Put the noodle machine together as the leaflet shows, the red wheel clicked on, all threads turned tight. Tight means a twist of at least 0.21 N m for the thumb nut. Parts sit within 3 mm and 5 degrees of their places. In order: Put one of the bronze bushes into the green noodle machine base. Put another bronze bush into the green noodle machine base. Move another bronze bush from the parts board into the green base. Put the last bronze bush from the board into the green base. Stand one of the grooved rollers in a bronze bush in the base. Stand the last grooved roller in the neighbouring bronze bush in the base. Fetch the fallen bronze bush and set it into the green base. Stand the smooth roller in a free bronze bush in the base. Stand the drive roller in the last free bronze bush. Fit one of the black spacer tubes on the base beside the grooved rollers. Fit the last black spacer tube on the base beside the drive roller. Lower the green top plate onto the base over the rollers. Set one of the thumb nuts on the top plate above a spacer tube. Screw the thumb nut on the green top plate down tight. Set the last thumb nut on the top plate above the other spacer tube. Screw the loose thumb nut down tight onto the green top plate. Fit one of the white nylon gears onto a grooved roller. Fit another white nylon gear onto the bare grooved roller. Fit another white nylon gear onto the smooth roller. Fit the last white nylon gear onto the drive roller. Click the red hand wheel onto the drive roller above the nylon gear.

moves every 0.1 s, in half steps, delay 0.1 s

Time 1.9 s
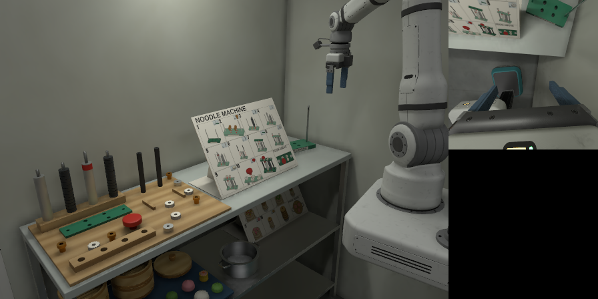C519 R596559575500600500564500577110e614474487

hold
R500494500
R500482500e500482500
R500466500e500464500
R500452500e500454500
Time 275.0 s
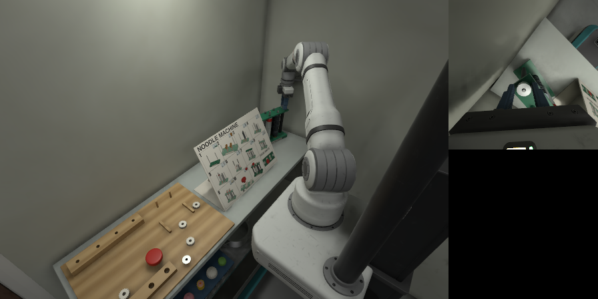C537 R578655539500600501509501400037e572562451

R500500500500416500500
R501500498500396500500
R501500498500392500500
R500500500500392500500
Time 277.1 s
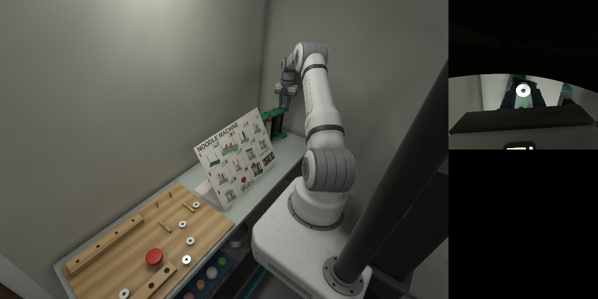C537 R578655539500600500573500431028e572562452

R500498500502608501500
R500498500502600501510
R500498500502564501508
R499498502502526501500
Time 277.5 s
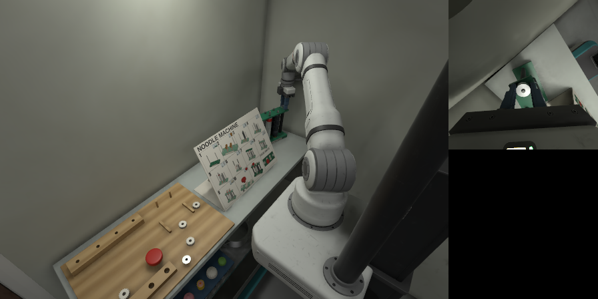C537 R578655538500600500508500400028e572562452

hold
R500500500500492500500
R500500500500454500500
R500500500500416500500
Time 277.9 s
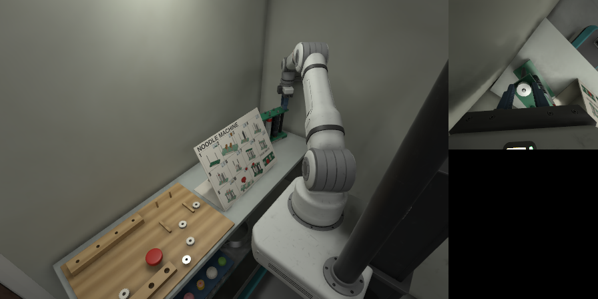C537 R578655539500600500509500400036e572562452

R500500500500396500500
R500500500500392500500
R500500500500392500500
R501500498500392500500
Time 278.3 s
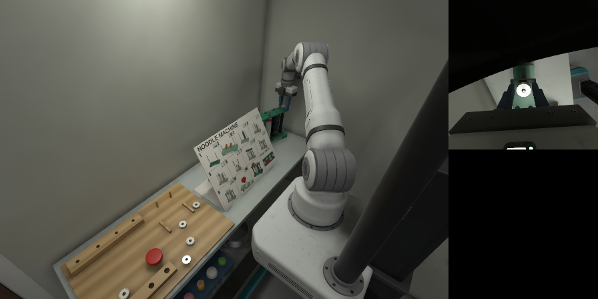C537 R578655539500600501574501433036e572562451

R501500498500392500500
R500500500498400499463
R500500500499436497500
hold
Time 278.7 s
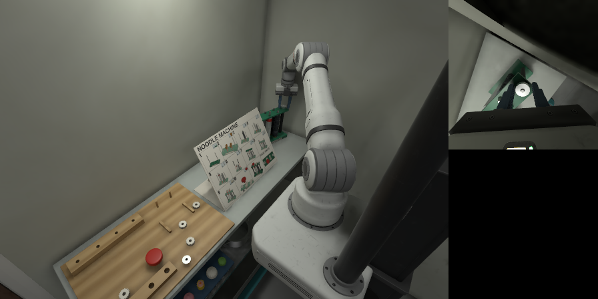C537 R578655539500600500600500499036e572562452

R500498500500496500500
hold
hold
R503498499500508500500
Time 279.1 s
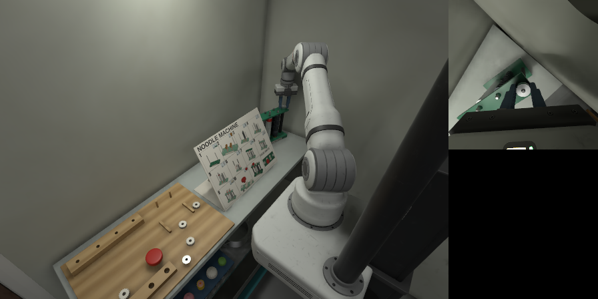C537 R578655539500600500600500504028e572562452

R503498499502544501500
R503498499502584501500
R503498499500606500500
R503498499499610502500
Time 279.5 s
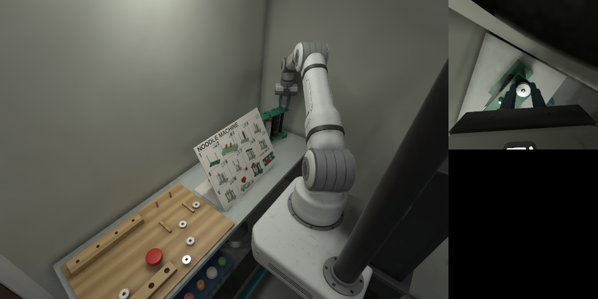C537 R578655539500600501594500465028e572562452

R500498500501610503500
R500498500502608501500
R500498500502608501500
R500498500502600501510
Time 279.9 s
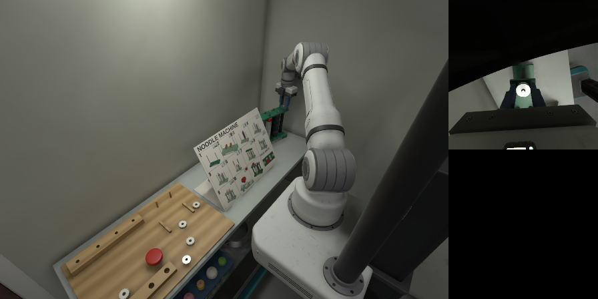C537 R578655539500600500541500409028e572562452

R500498500502564501509
R499498502502526501500
hold
hold
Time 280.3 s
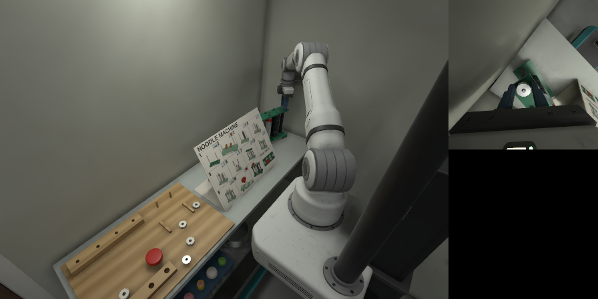C537 R578655539500600501503501400037e572562452

hold
hold
R500500500500456500500
R500500500500412500500
R500500500500392500500
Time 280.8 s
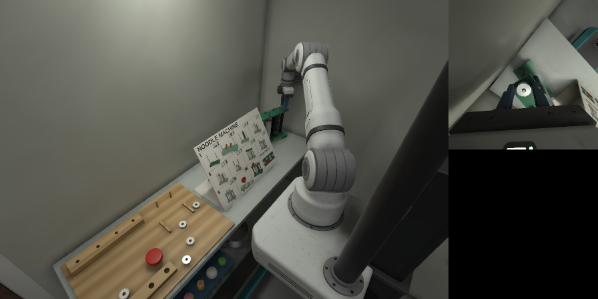C537 R578655539500600501524501403037e572562452

R501500498500392500500
R500500500501392498500
R500500500501392498500
R500498500498392499500
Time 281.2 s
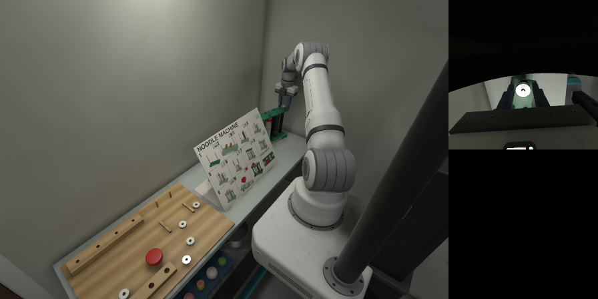C537 R578655539500600501586501448037e572562451

R500498500498400499463
R500500500500436500500
R500500500500474500500
hold
